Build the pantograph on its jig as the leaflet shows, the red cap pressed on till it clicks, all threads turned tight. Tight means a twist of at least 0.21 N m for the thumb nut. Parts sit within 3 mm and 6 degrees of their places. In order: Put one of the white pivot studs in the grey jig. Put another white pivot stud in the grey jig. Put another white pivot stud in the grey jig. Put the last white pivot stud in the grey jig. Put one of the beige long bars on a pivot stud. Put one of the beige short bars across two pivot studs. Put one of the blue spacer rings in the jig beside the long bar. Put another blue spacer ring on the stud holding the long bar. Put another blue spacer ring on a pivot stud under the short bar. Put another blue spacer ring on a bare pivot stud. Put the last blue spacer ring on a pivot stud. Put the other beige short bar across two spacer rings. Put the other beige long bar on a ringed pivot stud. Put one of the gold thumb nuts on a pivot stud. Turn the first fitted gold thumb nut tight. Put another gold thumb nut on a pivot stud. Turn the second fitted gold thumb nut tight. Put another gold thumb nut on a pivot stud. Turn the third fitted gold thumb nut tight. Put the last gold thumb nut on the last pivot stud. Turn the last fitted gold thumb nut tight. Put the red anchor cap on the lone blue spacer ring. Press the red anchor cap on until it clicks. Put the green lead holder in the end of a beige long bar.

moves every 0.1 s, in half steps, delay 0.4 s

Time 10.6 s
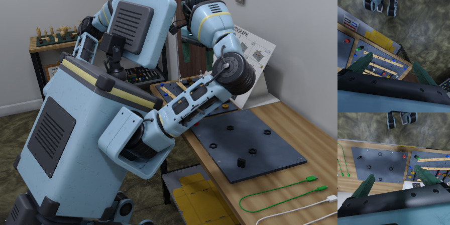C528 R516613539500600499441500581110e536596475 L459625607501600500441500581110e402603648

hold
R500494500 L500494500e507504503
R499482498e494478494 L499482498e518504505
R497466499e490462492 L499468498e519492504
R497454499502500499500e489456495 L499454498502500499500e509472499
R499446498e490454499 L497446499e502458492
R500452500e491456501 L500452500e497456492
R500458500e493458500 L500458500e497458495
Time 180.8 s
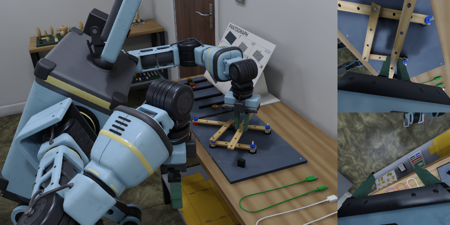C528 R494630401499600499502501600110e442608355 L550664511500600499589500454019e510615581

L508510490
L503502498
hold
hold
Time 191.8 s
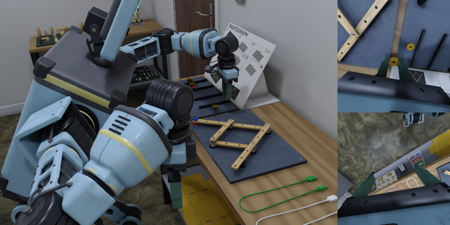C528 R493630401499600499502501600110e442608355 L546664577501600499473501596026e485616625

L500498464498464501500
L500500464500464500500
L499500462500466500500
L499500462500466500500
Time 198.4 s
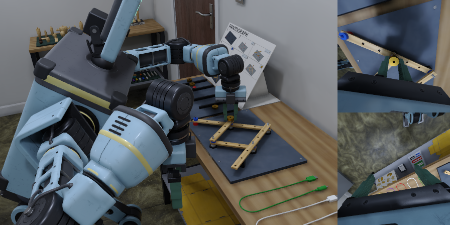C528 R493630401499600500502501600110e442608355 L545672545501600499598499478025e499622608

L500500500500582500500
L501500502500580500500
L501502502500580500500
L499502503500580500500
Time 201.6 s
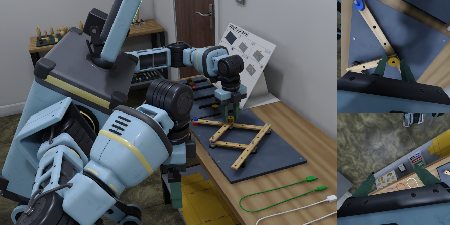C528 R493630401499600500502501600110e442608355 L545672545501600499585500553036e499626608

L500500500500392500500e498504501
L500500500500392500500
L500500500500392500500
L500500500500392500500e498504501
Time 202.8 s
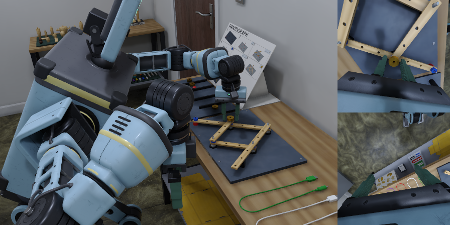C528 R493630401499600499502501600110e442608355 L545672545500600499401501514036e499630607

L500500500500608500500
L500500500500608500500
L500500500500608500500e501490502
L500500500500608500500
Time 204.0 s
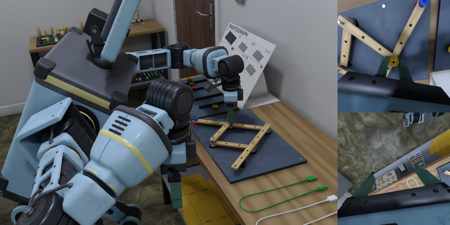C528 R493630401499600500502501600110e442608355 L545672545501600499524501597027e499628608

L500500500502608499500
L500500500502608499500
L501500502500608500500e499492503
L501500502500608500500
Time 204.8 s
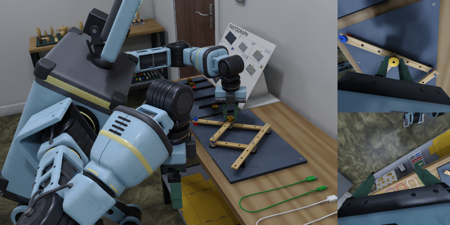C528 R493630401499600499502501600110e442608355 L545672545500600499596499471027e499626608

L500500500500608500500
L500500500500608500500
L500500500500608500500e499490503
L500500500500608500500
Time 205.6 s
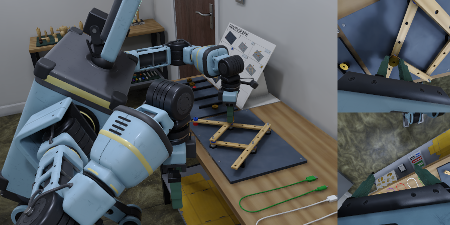C528 R493630401499600499502501600110e442608355 L545672545501600499465499406027e499624608

hold
hold
L500500500500454500510
L500500500500408500509
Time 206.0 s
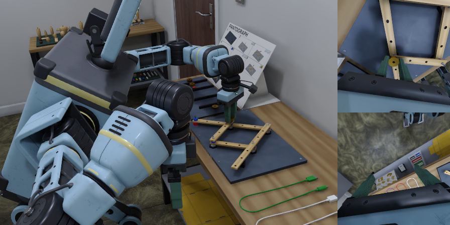C528 R493630401499600500502501600110e442608355 L545672545501600499433500426027e499624608

L500500500500392500500e500500500
L500500500500392500500
L500498500500392500500
L500500500500392500500
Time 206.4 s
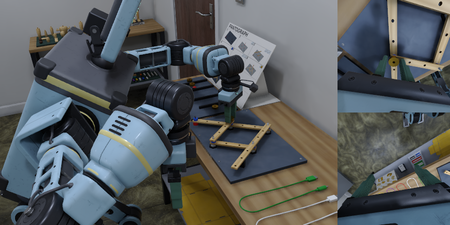C528 R493630401499600500502501600110e442608355 L545672545501600499451499413037e499624608

L500500500500392500500e500498500
L500500500500392500500
L500500500500390500500
L500502500500390500500
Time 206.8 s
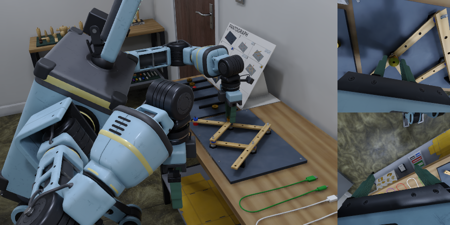C528 R493630401499600500502501600110e442608355 L545672545501600499530499405036e499625608

L500500500500392500500e500502500
L500498500501392502500
L500498500501392502500
L500500500500392500500e500502500
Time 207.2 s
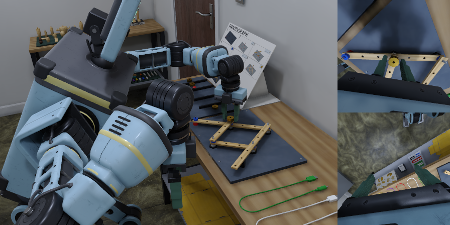C528 R493630401499600500502501600110e442608355 L545672545501600499590499457036e498625608

L500500500500392500500
L500500500500392500500
L500500500500390500500e500502500
L500500500500390500500
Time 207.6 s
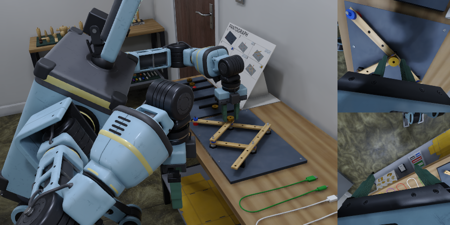C528 R493630401499600500502501600110e442608355 L545672545500600499593500535036e499626608

L500500500500392500500
L500500500500392500500
L500500500500392500500e500502500
L500500500500392500500
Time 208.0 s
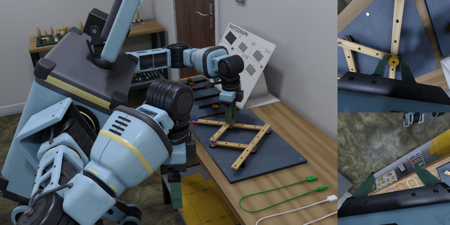C528 R493630401499600499502501600110e442608355 L545672545501600499538501593036e499627608

L500500500500392500500
L500500500500390500500
L500500500500390500500e498502501
L500500500500406500464
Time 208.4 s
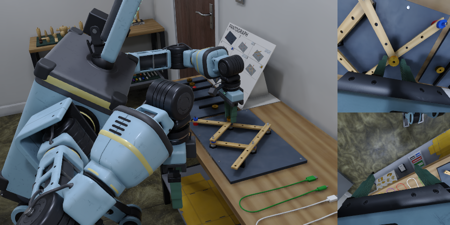C528 R493630401499600499502501600110e442608355 L545672545501600499459501591036e499628607

L500500500500482500500
L500502500500564500500
L500500500500602500500
L500500500500608500500e499490503
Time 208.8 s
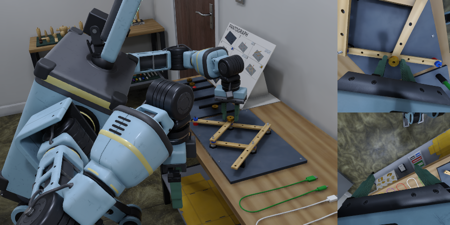C528 R494630401499600500502501600110e442608355 L545672545501600499406501533036e499630607

L500500500500610500500
L500500500500610500500
L500500500500608500500
L500500500500608500500e501488502
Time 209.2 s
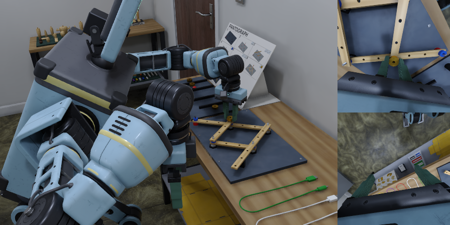C528 R493630401499600500502501600110e442608355 L545672545501600499429501570025e499630607

L500500500500608500500
L501500502500608500500
L500500500500610500500
L500500500500610500500
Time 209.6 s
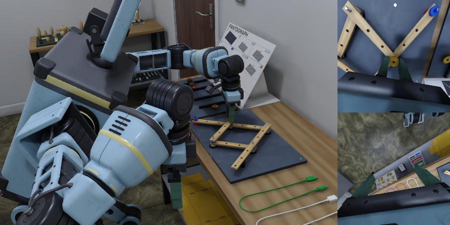C528 R493630401499600500502501600110e442608355 L545672545501600499503501600025e499628607

L500500500500608500500e499490503
L500500500500608500500
L500500500500610500500
L500500500500610500500
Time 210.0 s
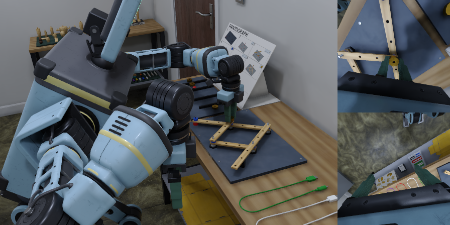C528 R493630401499600500502501600110e442608355 L545672545501600499575500566025e499627608

L500500500500608500500
L500500500500608500500e499492503
L500500500499608498500
L500500500499608498500
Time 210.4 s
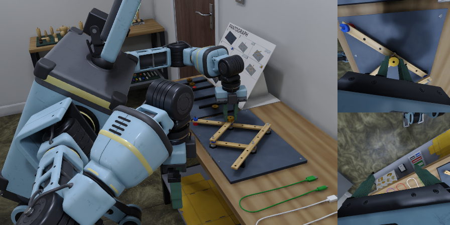C528 R493630401499600500502501600110e442608355 L545672545500600499600499491025e499626608

L500500500500610500500
L500500500500610500500e500492500
L500500500500608500500
L500500500500608500500
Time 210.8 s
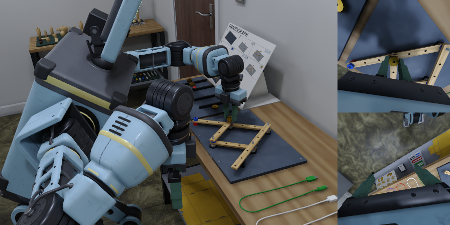C528 R493630401499600499502501600110e442608355 L545672545501600499562498422025e499625608

L500500500500610500500
L500500500500602500500e502494499
L500500500500564500500
hold
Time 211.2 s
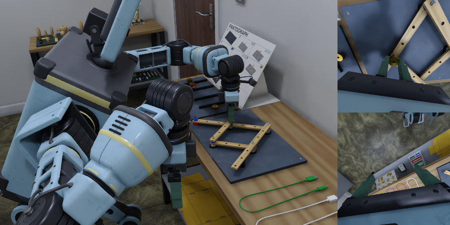C528 R494630401499600500502501600110e442608355 L545672545501600499485499401025e499624608

hold
hold
L500500500500456500511
L500500500500410500500
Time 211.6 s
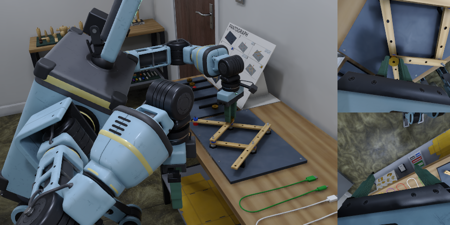C528 R493630401499600500502501600110e442608355 L545672545501600499433500426025e499623608

L500500500500392500500e500500500
L500500500500392500500
L500500500500392500500
L500500500500392500500
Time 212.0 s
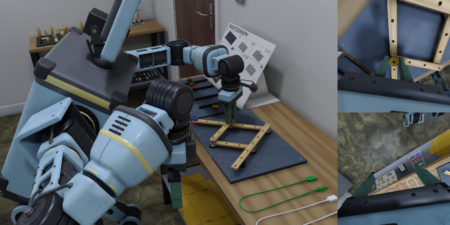C528 R493630401499600500502501600110e442608355 L545672545501600499451499413035e499624608

L500500500500392500500e500500500
L500500500500392500500
L500500500500392500500
L500500500501392502500
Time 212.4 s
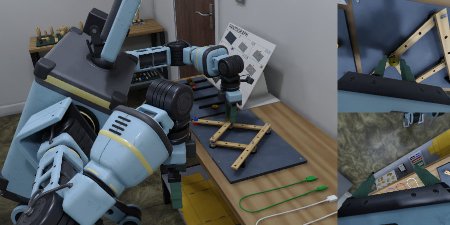C528 R493630401499600500502501600110e442608355 L545672545501600499529499404036e499625608

L500500500501392502500e500500500
L500500500500392500500
L500498500500392500500
L500500500500392500500e500502500
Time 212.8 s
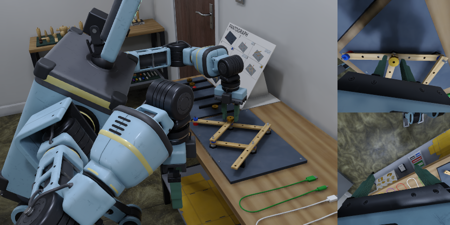C528 R493630401499600499502501600110e442608355 L545672545501600499590499456036e498625608

L500500500500390500500
L500500500500390500500
L500500500500392500500
L500500500500392500500e500500500
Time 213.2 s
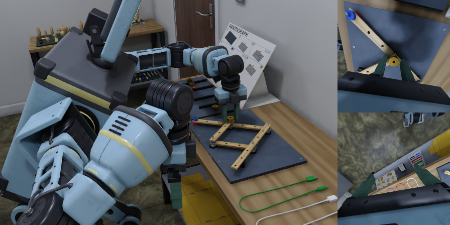C528 R493630401499600499502501600110e442608355 L545672545501600499594500534036e499626608

L500500500500392500500
L500500500500392500500
L500502500500392500500
L500500500500392500500e500502500
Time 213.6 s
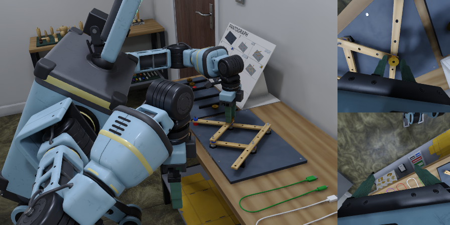C528 R493630401499600499502501600110e442608355 L545672545501600499539501592036e499628608

L500500500500392500500
L500500500500392500500
L500500500500392500500
L500500500500392500500e498502501
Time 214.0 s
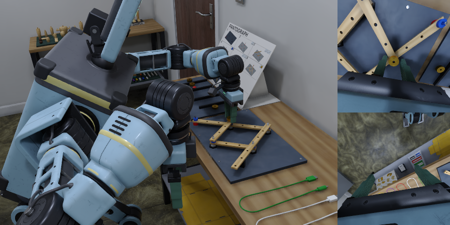C528 R494630401499600499502501600110e442608355 L545672545501600499460501592036e499629607

L500500500500392500500
L500498500500406500464
L500500500500482500500
L500500500500562500500
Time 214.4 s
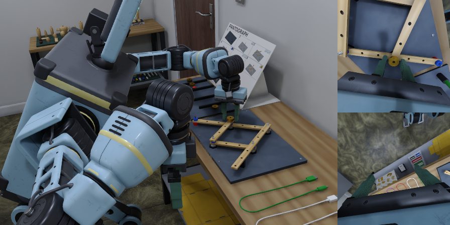C528 R493630401499600499502501600110e442608355 L545672545501600499406501534036e499630607

L500500500500600500500e499490503
L500500500500608500500
L500500500500610500500
L500500500500610500500
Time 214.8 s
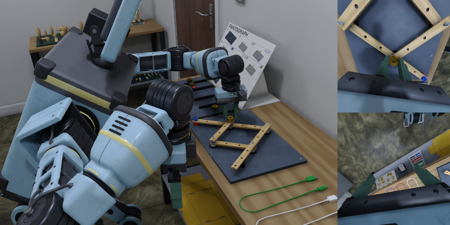C528 R493630401499600500502501600110e442608355 L545672545501600499400501499025e499631607

L500500500500608500500e501490502
L500500500500608500500
L500500500500608500500
L500500500500608500500
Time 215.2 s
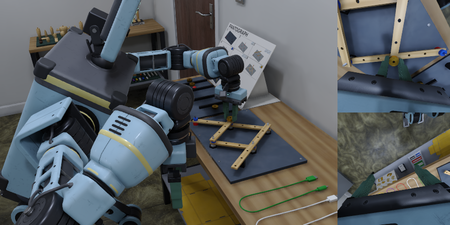C528 R493630401499600500502501600110e442608355 L545672545501600499430501572025e499629607

L500500500500608500500e499492503
L500500500500608500500
L500500500500610500500
L500500500500610500500
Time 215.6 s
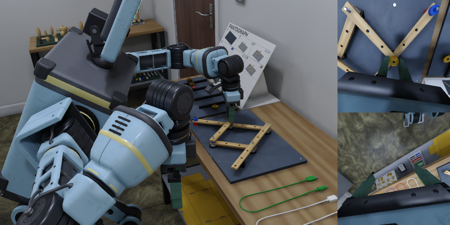C528 R493630401499600499502501600110e442608355 L545672545501600499504501600025e499628608

L500500500500608500500e502492499
L500500500500608500500
L500500500500608500500
L500500500500608500500e502494499
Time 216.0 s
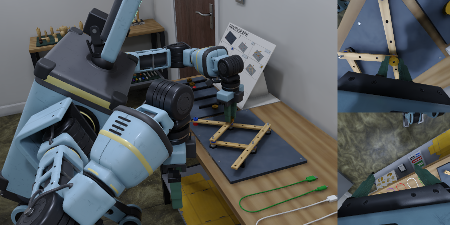C528 R493630401499600499502501600110e442608355 L545672545501600499576500565025e498627608

L500500500500608500500
L500500500500608500500
L500500500500610500500e502492499
L500500500500610500500
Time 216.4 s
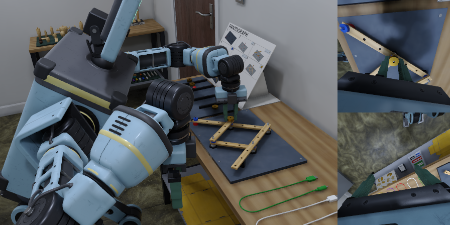C528 R494630401499600499502501600110e442608355 L545672545501600499600499490025e498626608

L501500502499608498500
L501500502499608498500
L500500500500608500500e502492499
L500500500502608499500
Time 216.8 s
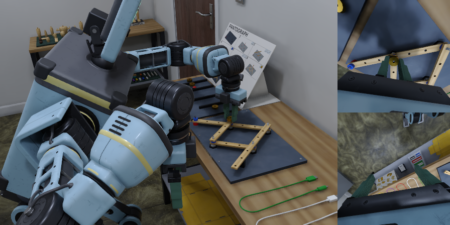C528 R493630401499600499502501600110e442608355 L545672545500600499561499421025e499625608

L500500500502608499500
L500500500500602500500
L501500502500564500500
hold
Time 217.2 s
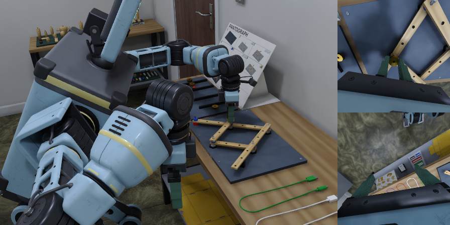C528 R493630401499600499502501600110e442608355 L545672545500600499485499401025e499624608

L500500500500504500500
hold
hold
L500500500500454500511e500498500
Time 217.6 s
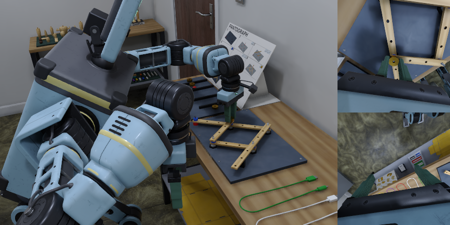C528 R493630401499600500502501600110e442608355 L545672545500600499432500426025e499624608

L500500500500408500500
L501500502500392500500
L500500500500392500500e500500500
L500500500500392500500
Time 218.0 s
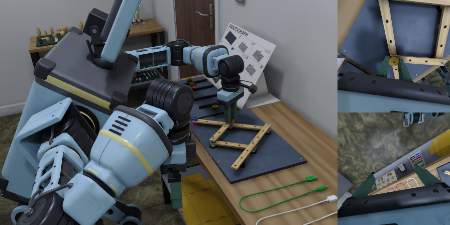C528 R493630401499600500502501600110e442608355 L545672545500600499435500424027e499624608

L500500500500392500500
L500500500500392500500e500502500
L500500500500392500500
L500500500500392500500
